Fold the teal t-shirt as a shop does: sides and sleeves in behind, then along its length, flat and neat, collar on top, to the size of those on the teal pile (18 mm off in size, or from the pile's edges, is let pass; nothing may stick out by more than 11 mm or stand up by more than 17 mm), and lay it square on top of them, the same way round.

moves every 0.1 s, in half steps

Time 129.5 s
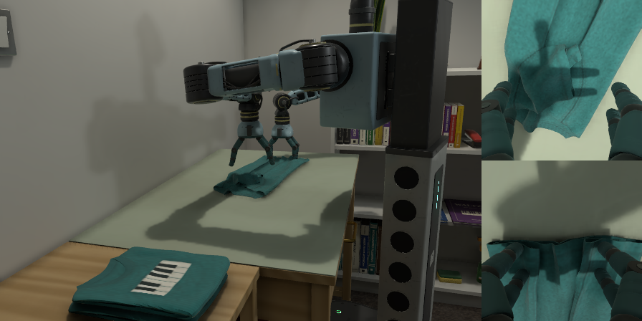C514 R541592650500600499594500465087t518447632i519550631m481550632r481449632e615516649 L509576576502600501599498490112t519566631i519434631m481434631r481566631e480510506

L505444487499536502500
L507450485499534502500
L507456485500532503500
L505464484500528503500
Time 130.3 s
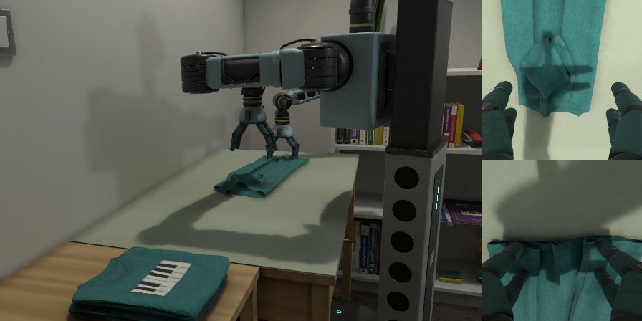C514 R541592650500600500594500465087t518447632i519550631m481550632r481449632e615516649 L511565572500600500592500461112t519566631i519434631m481434631r481566631e479503503

hold
L501498498
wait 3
L487504490t500495500i500505500m500506500r500495500
L476510482
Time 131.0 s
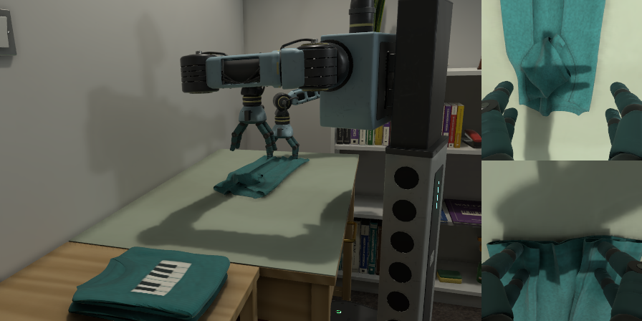C514 R541593650500600499594500465087t518447632i519550631m481550632r481449632e615516649 L510565572500600500592500461111t519563631i519436631m481437631r481564631e479503503

L465520473500502500500t500496500m500505500
L461528469t500496500i500504500m500505500r500496500
L461536469t500496500i500504500m500505500r500496500
L462544470500502500500t500496500i500504500r500496500
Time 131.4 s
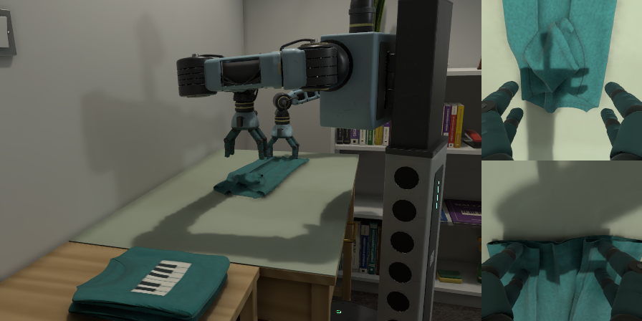C514 R541592650500600500594500465087t518447632i519550631m481550632r481449632e615516649 L504569567500600500592499460100t519558631i519442631m481443631r481559631e477505497

L465552473i500505501m500505501r500495501
L470556477502504501500t500490501i500516502m500517502r500484502
L476560482t500498501i500504501m500505501r500496501
L484562485t500502500i500497499m500496499r500503499
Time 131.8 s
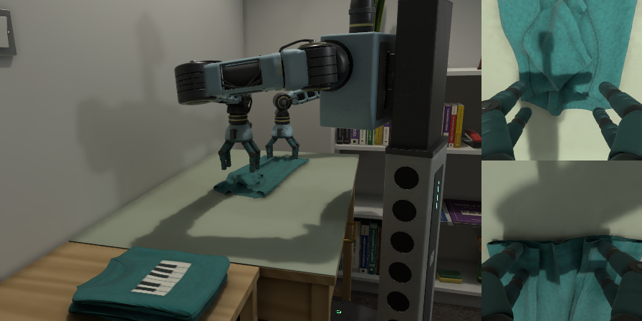C514 R541592650500600500594500465087t518447632i519550631m481550632r481449632e615516649 L499579564500600500591500459086t519553632i519450633m481452633r481550633e477508492

L490560490500502500500t500505499r500507498
L495554494
L498542496
L500532497
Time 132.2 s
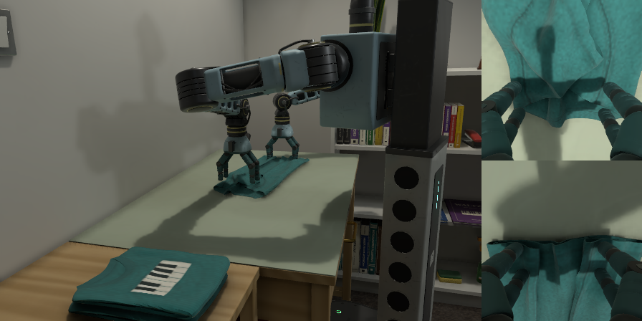C514 R541592650500600500594500465087t518447632i519550631m481550632r481449632e615516649 L498587563501600500591499458096t519556631i519445632m481445631r481556631e478512492

L501528498m500499500
L501526498
L501526498
L501522498
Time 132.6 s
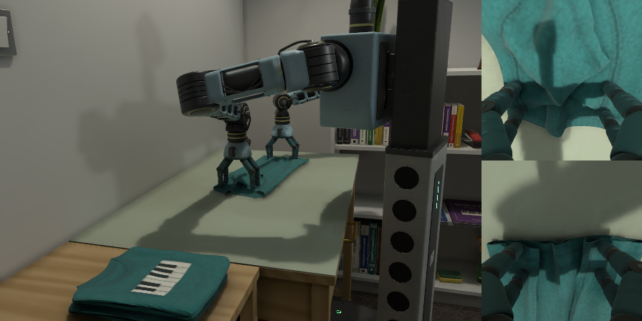C514 R541592650500600500594500465087t518447632i519550631m481550632r481449632e615516649 L498591563501600500591499458096t519556631i519444631m481444631r481556631e478514492

L500516500
hold
hold
hold
Lt500506500i500493500m500493500r500507500
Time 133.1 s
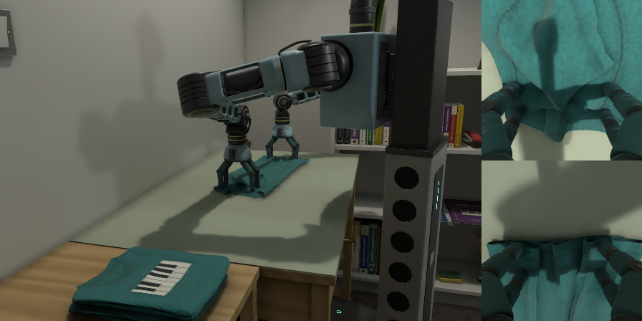C514 R541592650500600500594500465087t518447632i519550631m481550632r481449632e615516649 L498593563500600500591500458096t519557631i519444631m481444631r481556631e478515493

Lt500511499i500487499m500488499r500510500
Lt500512499i500487499m500487499
Lt500508499i500490498m500491499
Lt500504499m500495499r500502500
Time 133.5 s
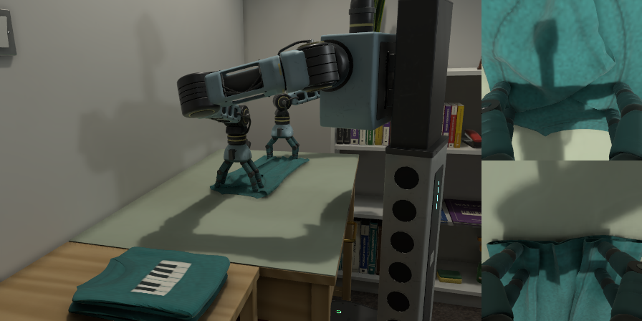C514 R541593650500600500594500465087t518447632i519550631m481550632r481449632e615516649 L498593563500600500591500458112t519570630i519431630m481431630r481565631e478515493

Lt500501500i500498499r500502500
Lt500498501m500500499
Lt500496501i500501500m500501500
Li500502501m500503501
L504500495t500497500i500503501m500504501
L505500494t500498500i500504501m500504501r500499500
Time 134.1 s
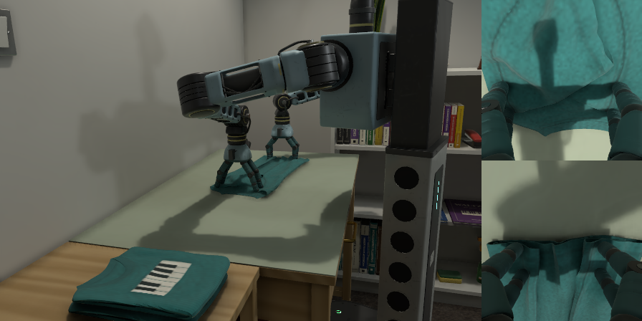C514 R541592650500600500594500465087t518447632i519550631m481550632r481449632e615516649 L498593563500600500591500458112t519567631i519430630m481431630r481567631e478515493

L507500491i500504501
L509500489m500502501
L509500489i500503501m500502501
L509500489
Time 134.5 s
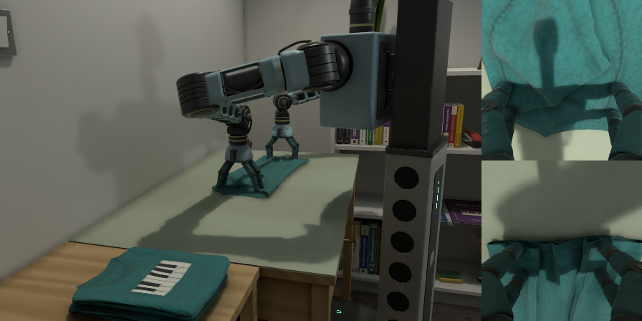C514 R541592650500600500594500465087t518447632i519550631m481550632r481449632e615516649 L499593562500600500591500458112t519565631i519433631m481433631r481566631e478515492

hold
Lt500500501
hold
hold
Li500502501
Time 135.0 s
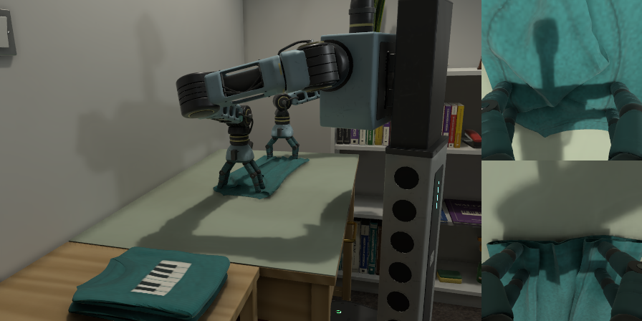C514 R541592650500600500594500465087t518447632i519550631m481550632r481449632e615516649 L500593561500600500591500458112t519565632i519434631m481434631r481566631e478515491

hold
Rt500499500i500502500m500502500r500499500 L500500497t500500499
Rt500496500i500506500m500506500r500495500 L498500496500502500500
Rt500492500i500511500m500510500r500490500 L496500492t500501499
R501502498500502500500t500492499i500511499m500511499r500489499 L493500489500504500500m500501500
Rt500494499i500509499m500509499r500491499 L491502488
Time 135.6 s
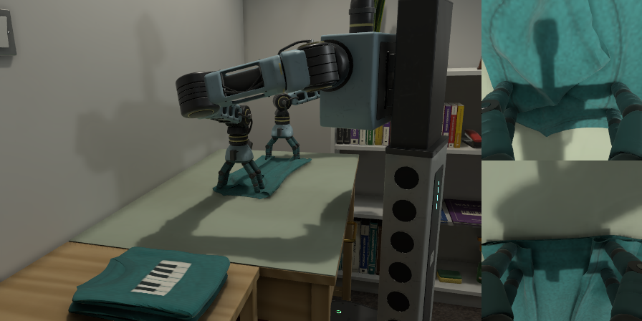C514 R541593650500600499594500465105t518439631i519560631m481560632r481440631e615516649 L499593560500600500590500457112t519566631i519435631m481435631r481566631e478515490

Rt500496499i500506499m500507498r500494499 L491502488500504500500
R501502498502502501500t500497500i500505499m500505499r500495499 L491500488i500501500
L493500489500504500500
L495500491
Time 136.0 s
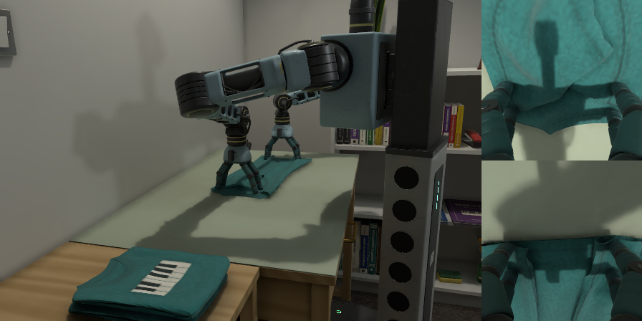C514 R541593650500600500593500464112t518435631i519564631m481565631r481435631e615516649 L497593559500600500589500455112t519566631i519435631m481435631r481566631e478515488

R501500498500502500500r500502500 Lt500500501m500499500
Rt500503501i500495502m500495502r500506502
Rt500508502i500488503m500488503r500512503 L500500497
Rt500512503i500481504m500482504r500517504 Lt500499500i500499500
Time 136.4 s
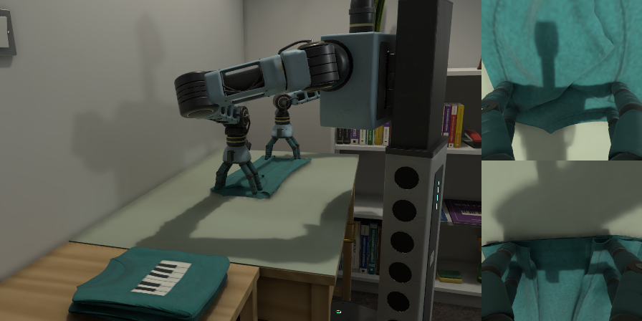C514 R541593650500600500593500463103t518440632i519560632m481560632r481441632e615516649 L497593558500600500589500455112t519566632i519435631m481434631r481566631e478515488

Rm500484503r500515503
Rt500505500i500491501m500491501r500508501
Rt500500499i500498500m500498500r500501500
Rt500498499i500502499m500502499r500497499 Li500501500
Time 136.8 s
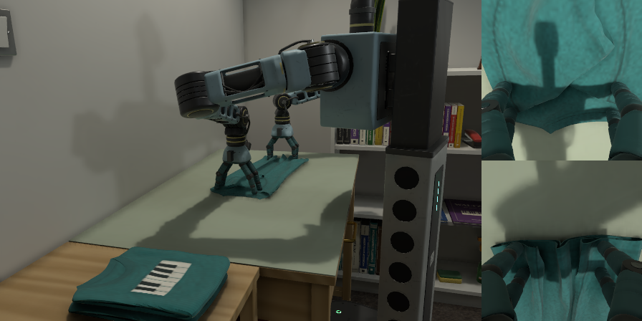C514 R541592650500600500593500463088t518446633i519551634m481552634r481450634e615516649 L497593558500600500589500455112t519566631i519434631m481434631r481566631e478515488

Rt500498499i500502499m500502499
Rt500498499i500503499m500503499r500496499
Rt500498499i500503499m500503499r500497499
Rm500503499r500497499
Ri500502499
Ri500502499r500498499
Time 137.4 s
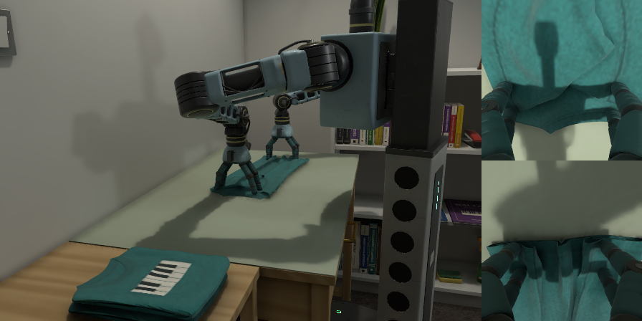C514 R541592650500600500593500463094t518443632i519554632m481555632r481445632e615516649 L497593558500600500589500455112t519566631i519434631m481434631r481566631e478515488

Rm500502499 L502500497500498500500m500500499
R496502499502496504500 L507502491500496500500
R488502499502492504500 L514502485500492500500
R481502498502488504500 L522500479500488500500i500501501
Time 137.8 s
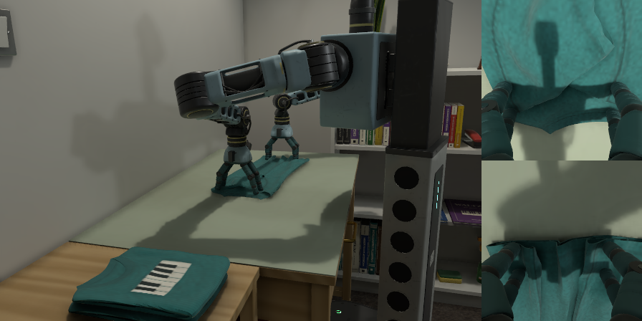C514 R540593650499600500594501465097t518443632i519556631m481557631r481444632e615516649 L498593557500600500590500457112t519566631i519434631m481434630r481566631e478515487

R475502496500484503500 L527500475500484500500m500500501
R471500495500482503500 L529500472498482499500i500501501e500498490
R468500495502482501500 L532502472498482499500
R467500494502480501500 L535500471500480500500t500500499
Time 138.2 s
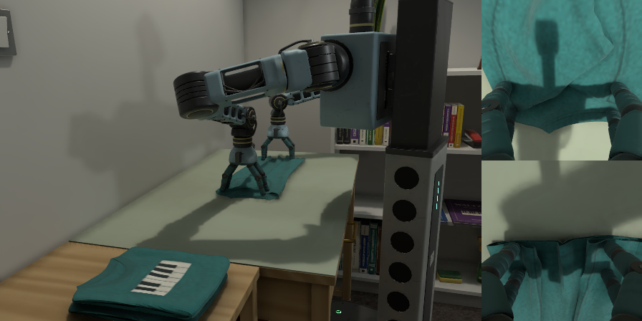C514 R536593649499600500597501474098t518443632i519557631m481558631r481444632e611517649 L503593553500600500594500466112t519566631i519433631m481433631r481566631e478515485

R465502493502478501500 L538500471500478500500
R462500490500478503500 L539500470500478500500
R460500489500476503500 L541500471498478499500t500501500
R459500488500476503500 L542500472498478499500
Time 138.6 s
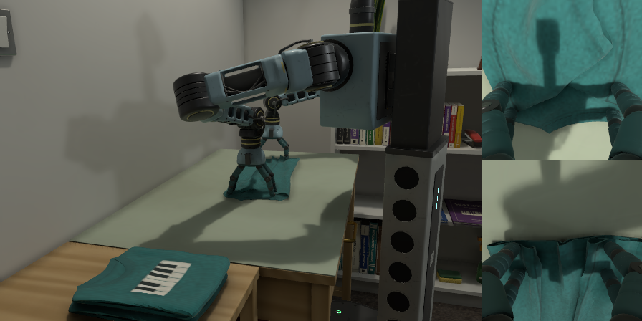C514 R530593648498600500599502487098t518443632i519557631m481558631r481444632e605518648 L509593548500600500597500478112t519566631i519433631m481433631r481566631e478515482

R460500486502476501500 L542500472498476499500i500502500
R461500485502476501500 L542502472500476500500
R461500485500478503500 L541502474500478500500
R462500483500478503500 L540500478500478500500
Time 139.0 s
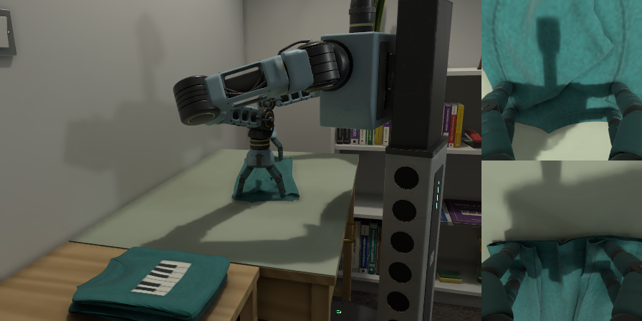C514 R524593646498600500600502499098t518443632i519557631m481558631r481444632e599519647 L515593544500600500600500490112t519566631i519434631m481433631r481566631e478517481

R465500483500480503500 L538500481500480500500
R467500484502482501500 L536500483498482499500t500500501
R469500484502482501500 L532500485498484499500
R473500486499484502500 L530500488498484499500
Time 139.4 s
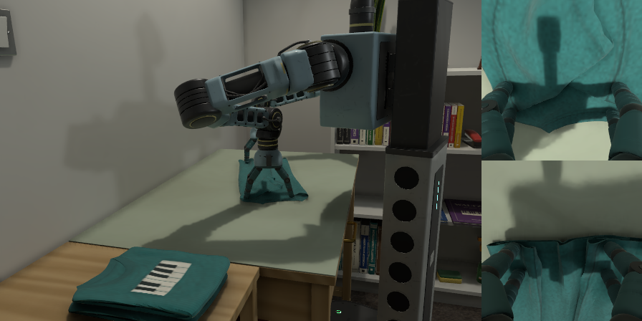C514 R518593643499600500600501510098t518443632i519557631m481558631r481444632e594520646 L521593542500600500600500501112t519566631i519434631m481433631r481566631e479519481

R479500488499486502500 L524500488500486500500t500499500
R486500492 L516500492
Li500500501
hold
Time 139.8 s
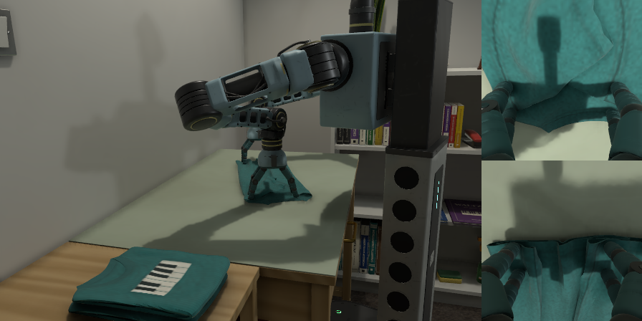C514 R516593642498600499599502514098t518443632i519557631m481558631r481444632e592520645 L523593541500600500600500506112t519565631i519434631m481433631r481566631e479520481

hold
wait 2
L500502500t500501499i500501500
R502502501 L500502503 B499500502
R504502505502502501500 L499500504500502500500 B498500503
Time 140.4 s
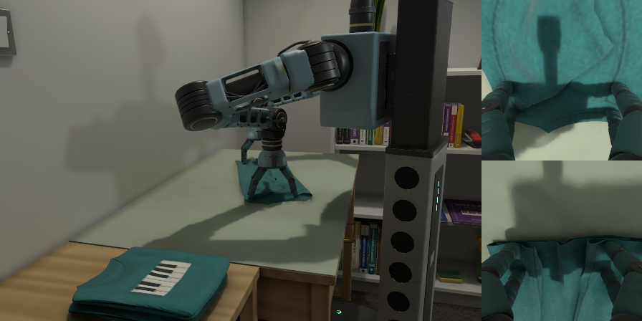C514 R516593642498600499599502515098t518443632i519557631m481558631r481444632e592520645 L523593541500600500600500506112t519566631i519434631m481433631r481566631e479520481

R504500508 L498500506 B498499505
R507500511502504501500 L497500508500504500500i500501500 B497499506
R507500513499504502500 L496500512500504500500 B497499508
R511500516499506502500 L495500513500506500500 B496499509
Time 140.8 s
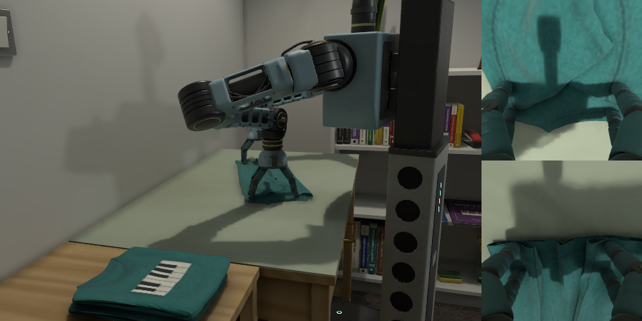C514 R516592642498600500599502515097t518443632i519557631m481558631r481444632e591520645 L524593540500600500600500506112t519566630i519434631m481433631r481566631e481520480

R511500519499506502500 L492500517t500500501 B495499511
R513500523502506501500 L490500520500506500500 B494499512
R514500524502508501500 L491500521500506500500 B494499513
R516502525502508501500 L490500523500508500500 B493499515
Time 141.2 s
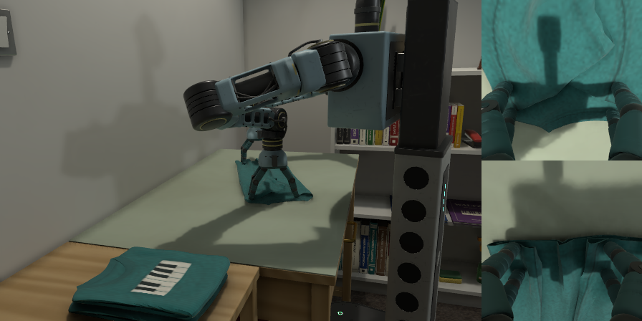C514 R516593641498600500599502515097t518443632i519557631m481558631r481444632e591519644 L524593540500600500600500506112t519566631i519434631m481434631r481566631e485520477

R518502529499510502500 L489500527500508500500 B493498516
R519500530499510502500 L488500529500510500500 B492498517
R521500534499510502500 L488500531500510500500 B492498518
R523500536500510500500 L485500532500510500500 B491498519
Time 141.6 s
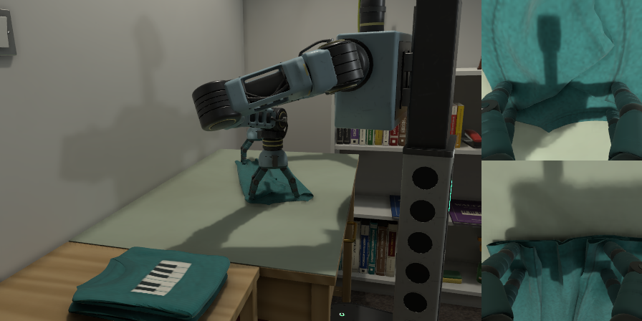C514 R516593641498600499599502515097t518443632i519557631m481558631r481444632e591519644 L524593540500600499600500506112t519566631i519434631m481434631r481566631e490520474

R522500537502510501500 L484500533500510500500 B491498520
R523500538502512501500 L485500536500510500500 B490498521
R525500540500512503500 L483500538502512501500t499499499 B490498522
R526500541499514502500 L483500538502512501500 B490497523
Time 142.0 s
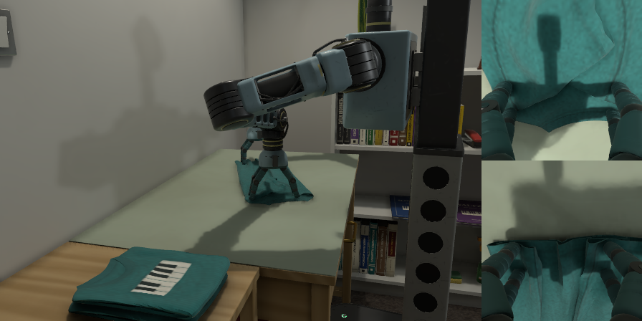C514 R516592641498600500599502516097t518443632i519557631m481558631r481444632e591518644 L524593540500600499600500506112t518566631i519434631m481434631r481566631e497520471

R527502544499514502500 L484500540503512500500 B490497523
R527502544500514500500 L482502542501512498500 B489498524
R527502547500512500500 L482500542500514500500 B489498524
R528500545502512501500 L481500541500514500500t501500501 B489497525
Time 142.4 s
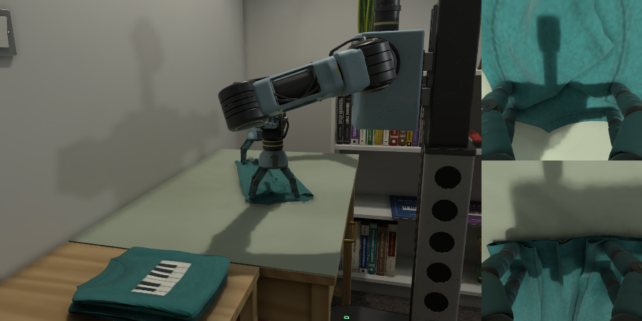C514 R516593641498600500599502516097t518443632i519557631m481558631r481444632e591518643 L524593540500600499600500506112t518566630i519434631m481434631r481566631e505520468

R529500548502514501500 L482500542500514500500 B489497525
R529500548499514502500 L481500544502512501500t501500501 B489497525
R529500548499514502500 L481500544502512501500 B489497525
R529500548499514502500 L481500544502512501500i500500501 B488497525
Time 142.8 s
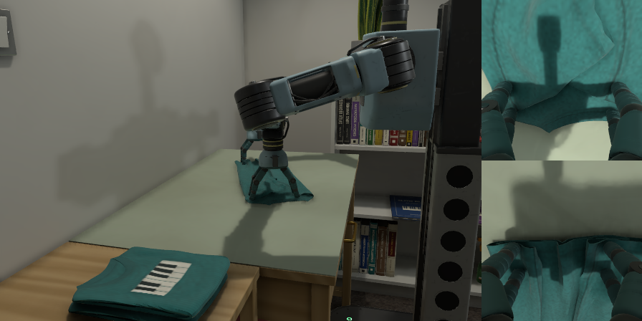C514 R516593641498600499599502516097t518443632i519557631m481558631r481444632e590517643 L524593540500600499600500507112t519566631i519434631m481434631r481566631e513519467

R527500549502514501500 L481500544500514500500 B488498525
R529500548502514501500 L481500544500514500500 B489498525
R529502548502514501500 L481500544500514500500i500501500 B489498524
R527502547500514500500 L480502542502512501500 B489497524
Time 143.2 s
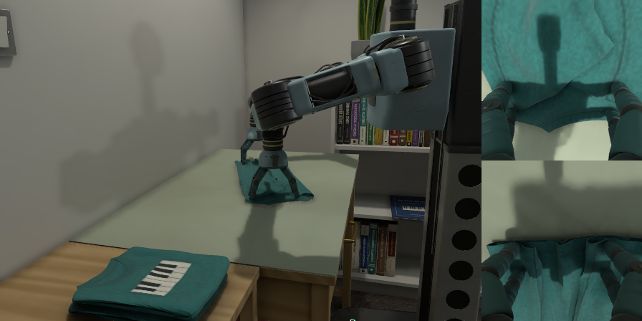C514 R516593641498600500599502516097t518443632i519557631m481558631r481444632e590516642 L524593540500600499600500506112t519566631i519434631m481434631r481566631e522520466

R528500545500514500500 L481500541502512501500 B489497524
R527500544500512500500 L484500540502512501500 B490497523
R527500544500512503500 L484500540500512500500t499500500i500501500 B490498522
R525500542500512503500 L483500538500512500500 B490498521
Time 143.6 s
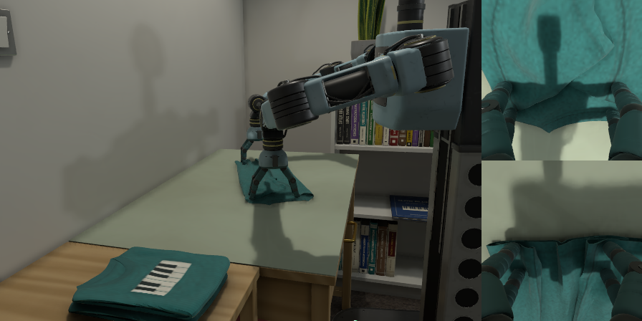C514 R516593641498600500599502516097t518443632i519556631m481558631r481444632e590515642 L524593540500600499600500506112t518566631i519434631m481434631r481566631e531520466

R524500541500512503500 L485500536500512500500t500500499 B490498521
R523502538500512500500 L486500535502512501500 B491498520
R523502538500512500500 L487500533502510501500 B492498519
R521502534500510500500 L487500530502510501500 B492498518
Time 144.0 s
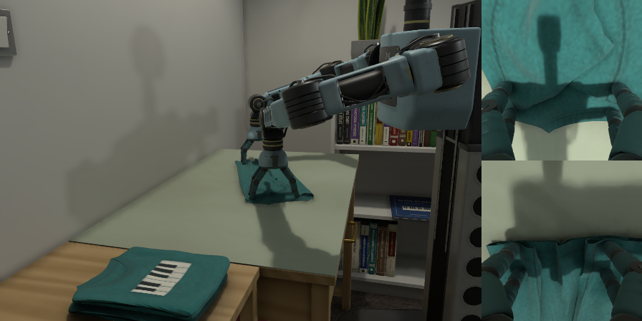C514 R516593641498600499599502515097t518443632i519556631m481557631r481444632e590514642 L524593540500600499600500506112t519566630i519434631m481434631r481566631e538520467

R520500533502510501500 L488500529500510500500 B492498517
R519500530500508503500 L489500527500508500500t500499501 B493498515
R518500529500508503500 L490500525500508500500 B494499514
R516502528500508500500 L490500523 B494499513
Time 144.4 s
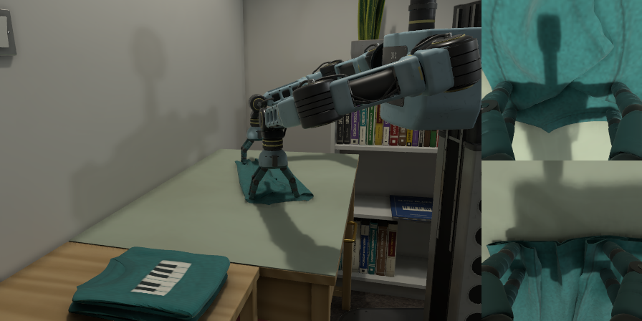C514 R516593641498600500599502515096t518443632i519556631m481557631r481444632e590513642 L524593540500600499600500506112t519566631i519434631m481434631r481566631e544520469

R514500524 L491500521502506501500 B495499512
R514502521500506500500 L491500518502506501500 B495499510
R511502519 L492500517 B496499508
R511500516500504503500 L496500512500504500500 B497499507
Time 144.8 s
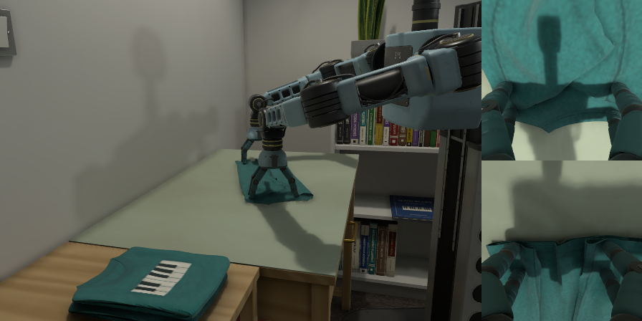C514 R516593642499600499599501515096t518443632i519556631m481557631r481444632e590513641 L524593541500600500600500506112t519566631i519434631m481434631r481566631e548520470

R510500513500504503500 L497500510500504500500 B498499506
R507500511 L497500508 B498500504
L499500504 B498500503
hold
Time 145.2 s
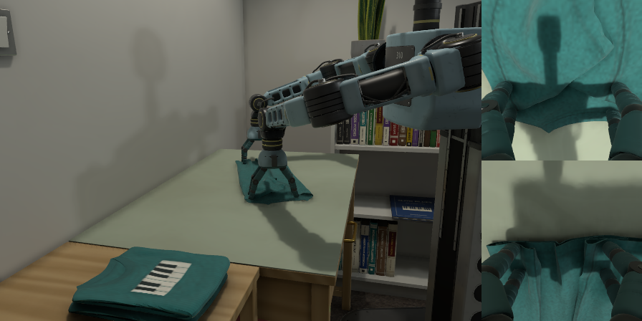C514 R516592642498600500599502514096t518443632i519556631m481557631r481444632e590513642 L524593541500600500600500505112t519566631i519434631m481434631r481566631e550520471

hold
R502502501
hold
hold
R493498489500496500500 L506498492500496500500
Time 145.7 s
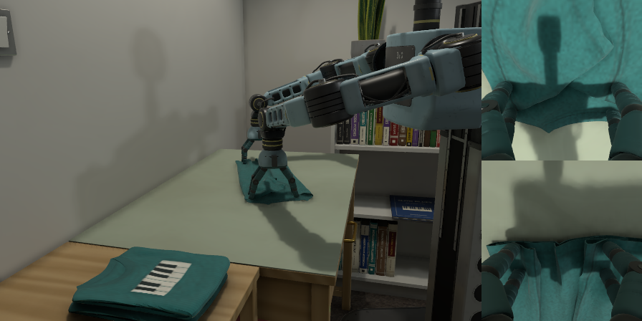C514 R516593642498600500599502514096t518443632i519556631m481557631r481444632e590513642 L524593541500600500600500505112t518566631i519434631m481434631r481566631e550520471

R482498481500492500500 L512498484500492500500i500500501
R471498472500486500500 L518500476500486500500
R463498466500484503500 L524500473500484500500
R458498460500480503500 L529500472500480500500
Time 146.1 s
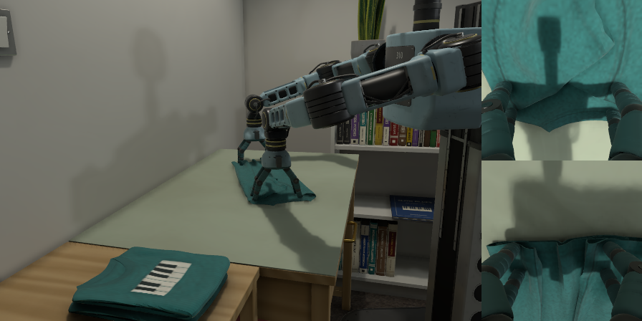C514 R512592638499600499598501521097t518443632i519556631m481558631r481444632e587514640 L526593538500600500599500513112t519566631i519433632m481434631r481566631e550520468

R454498459500478503500 L532500472500478500500i500501500
R450498453500474500500 L537500473500474500500
R445498450500472500500 L541500474500472500500
R443500446500470500500 L546500477498470499500
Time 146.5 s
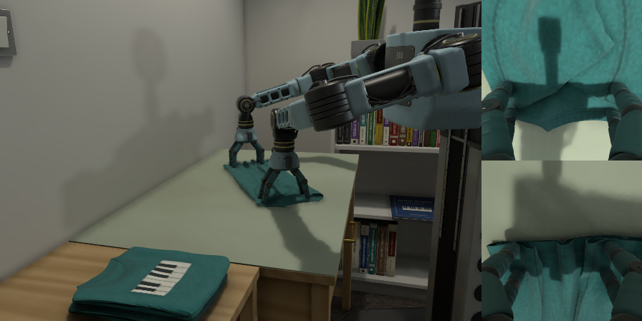C514 R504592631499600499594501535097t518443632i519556631m481558631r481444632e579516635 L532593534499600500596501527112t519566631i519434631m481434631r481566631e550520462

R441500442500470503500 L547500478498468499500t500501500
R442498437500468503500 L550500481500468500500
R443498433500466503500 L554500483501466498500
R444498429500464503500 L555500487501466498500
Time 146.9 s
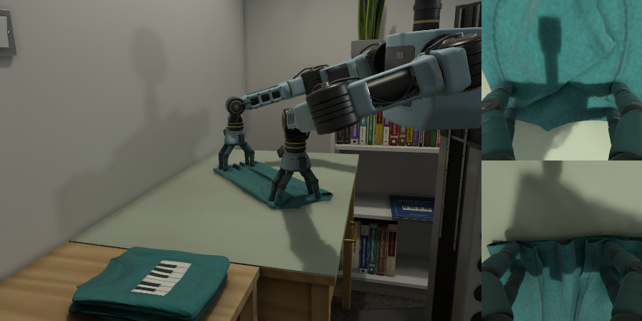C514 R494592621499600499586501551097t518443632i519556631m481558631r481444632e570518628 L540593531499600500590501544112t519567631i519434631m481434631r481566631e550521457

R444500426500464503500 L556500490498464499500
R448500424499464502500 L555500495498464499500t500499500i500501499
R449500422500464500500 L554500496500464500500
R453498420500464500500 L553500501500464500500
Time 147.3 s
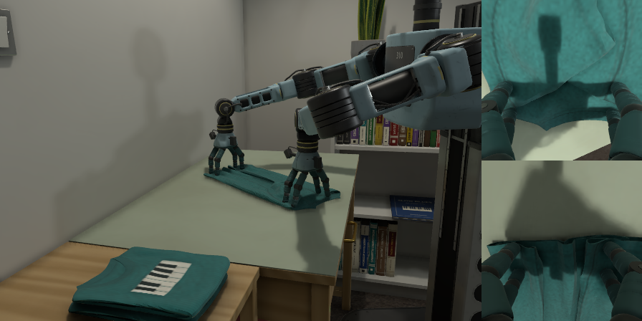C514 R485592610499600498574502567097t518443632i519557631m481558631r481444632e561519617 L548593530499600500579501561112t519566631i519435631m481434631r481566631e550522456

R457498418500464503500 L553500503500464500500
R463498418500464503500 L551500507500464500500i500499501
R467498419500466503500 L549500508500466500500
R473500421499466502500 L547500508500468500500
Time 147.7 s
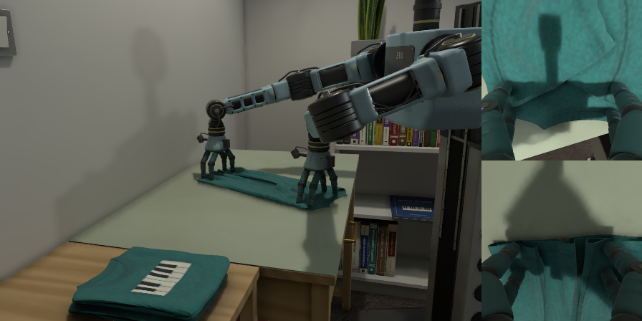C514 R479592597499600498559502581097t518443632i519557631m481558631r481444632e554519605 L556593531499600500566501575112t519566631i519433631m481434631r481566631e551525456

R479500423499468502500 L544500509500470500500t500501500
R484498426500470500500 L543500510500472500500i500501500
R487498429500474500500 L540500511500472500500
R492498433500476500500 L535500510500474500500
